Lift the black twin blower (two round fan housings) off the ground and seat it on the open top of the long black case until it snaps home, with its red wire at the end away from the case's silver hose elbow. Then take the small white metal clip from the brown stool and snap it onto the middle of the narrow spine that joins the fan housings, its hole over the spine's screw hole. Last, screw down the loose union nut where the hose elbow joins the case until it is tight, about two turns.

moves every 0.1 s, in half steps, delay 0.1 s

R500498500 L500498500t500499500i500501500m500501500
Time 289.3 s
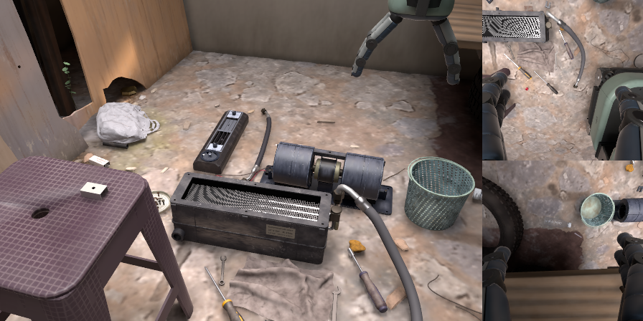C537 R668577458500600500404500527126t500425646i512574647m488574647e672520434 L564574413500600500596500473126t500575645i512426647m488426647e575520392

R501498496 L500502514502490502500t500488500i500512500m500512500
R502498489 L502508536505476503500i500512500m500512500
R502498489 L503516566509454507500t500490500i500511500m500511500
R503498491 L504524595514434510500t500493500i500511500m500511500
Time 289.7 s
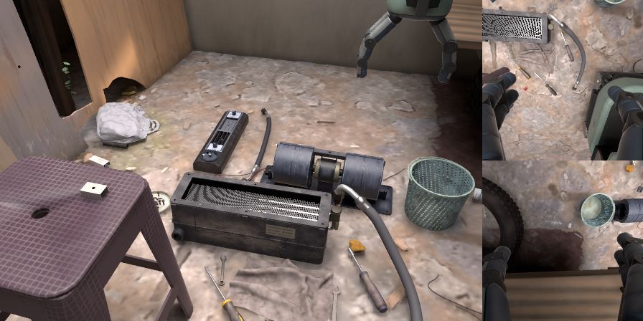C537 R668577457500600500404500527126t500425646i512574647m488574647e672520432 L564576418498600502599502484108t500563646i512438647m488438647e575521395

L505536613518420513500t500494500i500511500m500511500
L504550623520416513500t500494500i500509500m500509500
L504562623524416510500t500494500i500504500m500504500
L504574619526420508500t500495500i500499500m500499500
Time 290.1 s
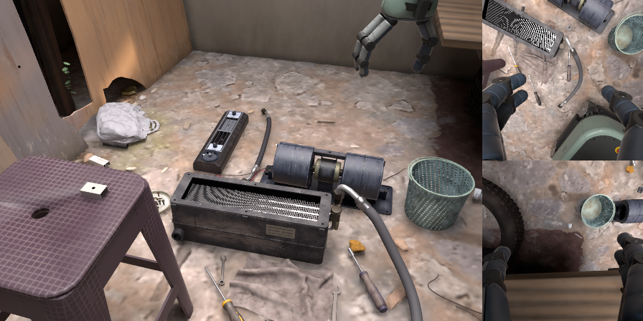C537 R668577456500600500404500527126t500425646i512574647m488574647e672520432 L564583437489599509595508530089t500556646i512449647m488449647e579527409

L505584615527424506500t500492501i500509500m500509500
L504592611529428503500t500498500i500501500m500501500
L503598605529432501500t500496500i500504500m500504500
L503602601530436499500t500500499i500497500m500497500
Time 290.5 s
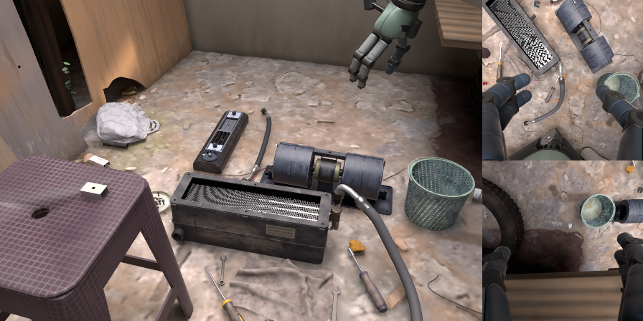C537 R668577456500600500404500527126t500425646i512574647m488574647e672520432 L565598456481597517574503567081t500550646i512453647m488453647e583539421

L504606597530442495500
L504610595529446493500
L503612591529448493500
L503612589529450493500
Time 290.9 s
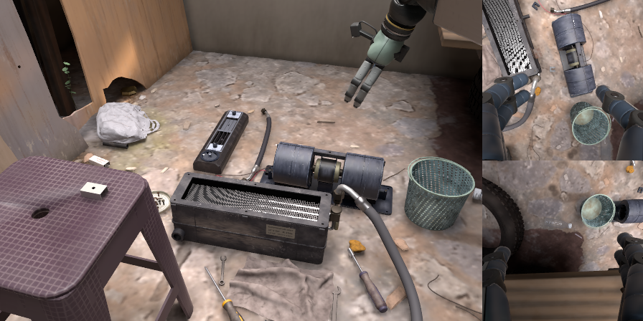C537 R668577456500600500404500527126t500425646i512574647m488574647e672520432 L565616472477594525549489586082t500550646i512451647m488451647e585556432

L503600579527454493500
L500582563523464494500
L501554542515476495500
hold
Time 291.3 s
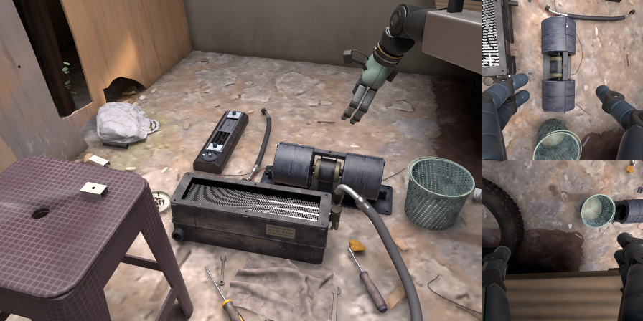C537 R668577456500600500404500527126t500425646i512574647m488574647e672520432 L565630483474591532528476593083t500550646i512451647m488451647e586569440

hold
R500498500
hold
hold
L500498500
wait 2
L500496500
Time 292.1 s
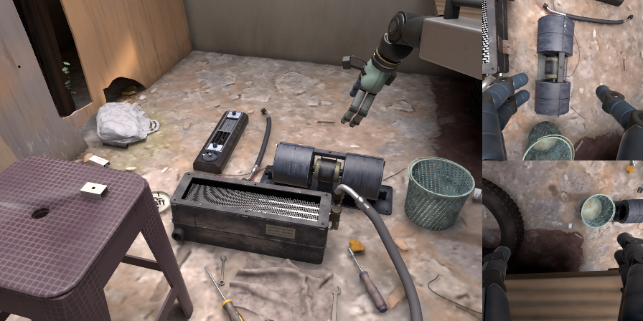C537 R668577456500600500404500527126t500425646i512574647m488574647e672520432 L565632485474591533526474593083t500550646i512451647m488451647e586571441

R502496498
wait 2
R500498500
hold
R500500500
R500506500e500508500 L500506500e502508500
R500520500e500522500 L500518500e502522500
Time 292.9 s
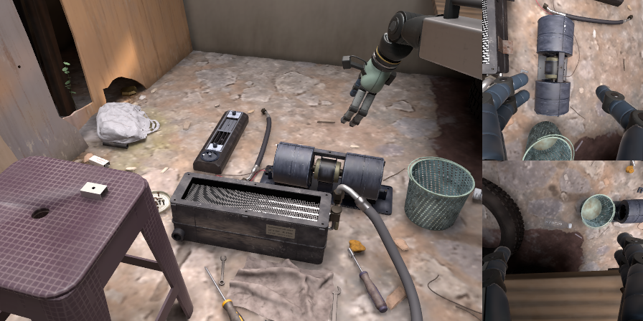C537 R668577456500600500404500527126t500425646i512574647m488574647e672520432 L565632485474591533526474593083t500550646i512451647m488451647e586571441

R500536500e500538500 L500536500e502540500
R502552500e500554500 L500552500e500556498
R502564500e500564500 L500564500e502566500
R502564500e500564500 L500564498e502564500
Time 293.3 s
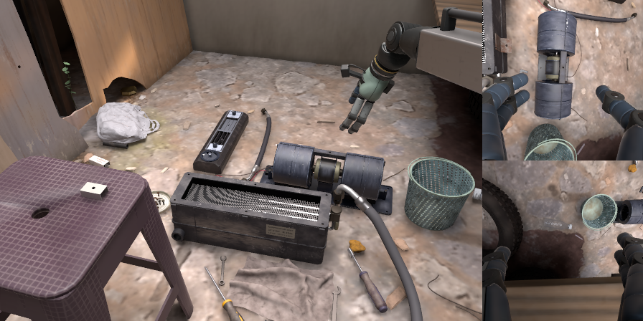C537 R668584456500600500404500527126t500425646i512574647m488574647e672527432 L565639485474591533526474593083t500550646i512451647m488451647e586579441

R500560500e500560500 L500560498e502560500
R500550500e500552500 L500550500e502552500
R500544500e500546500 L500542500e502546500
R500546500e500548500 L500546500e502548502
